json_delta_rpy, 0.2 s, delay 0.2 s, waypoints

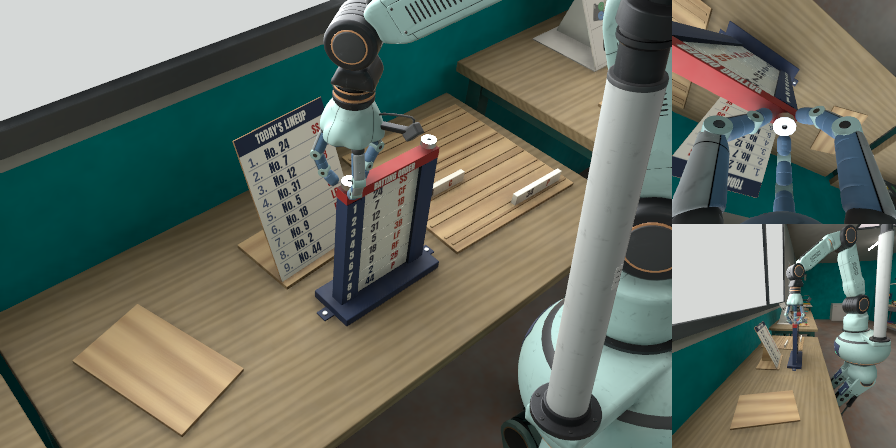R 348 214 290, 0 -1 -100, -7 100 -1, 32, tips 0 -24 146, 21 12 147, -21 12 146. Base. Camera -317 796 1036, 55 -47 -69, -62 -78 3

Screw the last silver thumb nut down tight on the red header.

{"arm": {"position": {"x": -0.2, "y": 0.2, "z": 0.0}, "rotation": {"roll": 0.4, "pitch": 0.0, "yaw": 51.8}, "grip": 0.22, "thumb": {"thumb_x": 0.0, "thumb_y": 0.5, "thumb_z": 0.0}, "index": {"index_x": -0.5, "index_y": 0.4, "index_z": -0.1}, "middle": {"middle_x": 0.1, "middle_y": -0.9, "middle_z": -0.1}}, "base": {"forward": -0.9, "left": 0.0, "turn_left": 0.0}}
